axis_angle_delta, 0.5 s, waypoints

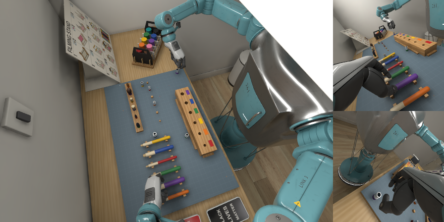R 437 -275 78, 0 1 -100, -45 89 1, 14, tips 17 27 106, 17 68 108, 6 43 74. L 567 300 84, -30 -6 -95, -20 98 0, 15, tips 15 -26 124, 15 -68 125, 6 -44 74. Base. Camera 560 313 717, -5 -45 -89, -99 11 0

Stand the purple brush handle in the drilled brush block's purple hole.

right position: 0.0 0.0 0.0; rotation: -0.36 -0.16 -0.92 0.2; gripper: 1.4; thumb: 0.0 -0.1 0.0; index: 0.0 0.0 0.0; middle: 0.0 0.0 0.0
left position: -0.8 -0.4 -2.7; rotation: -0.48 -0.02 0.88 0.1; gripper: 1.5; thumb: 0.0 0.0 0.0; index: -0.1 0.0 0.0; middle: 0.0 0.0 0.0
base: 0.0 0.0 0.0
